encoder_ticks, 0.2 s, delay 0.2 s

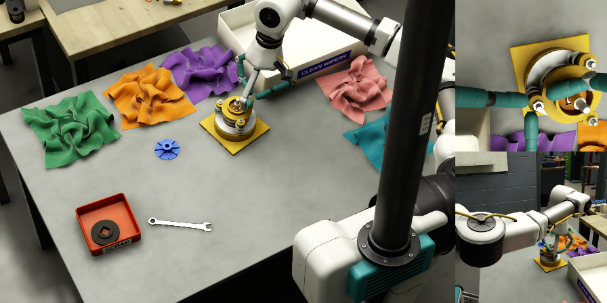R joints 79 36 -67 75 -103 91 148, 654 -143 58, -4 13 -99, 40 91 11, 20, tips 0 -10 166, 22 12 166, -13 8 166. Torso joints 195. Base. Camera -283 482 1468, 49 -30 -82, -45 -89 6
2943,2462,1284,2896,879,3079,3730,20,0,-10,166,22,12,166,-13,8,166,195,0,0,2048

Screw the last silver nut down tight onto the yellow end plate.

2945,2461,1285,2896,880,3081,3731,23,0,-15,167,19,11,168,-14,8,168,195,0,0,2048
